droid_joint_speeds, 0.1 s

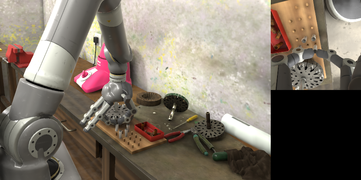R joints -21 24 26 115 -28 52 -135, 409 326 64, 0 0 -100, -100 5 0, 4, tips 0 -17 158, 30 123 159, 0 11 160, -30 121 160. Torso joints 631. Camera -4 -672 611, 41 84 -35, 91 -42 5

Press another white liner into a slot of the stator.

[-0.15, -0.05, 0.18, -0.41, -0.13, 0.56, -0.34, 1.00, 0.000, 0.000, 0.000, 0.000, -0.034, 0.022, 0.000, -0.011, 0.000, 0.000, -0.027, 0.019, -0.001]
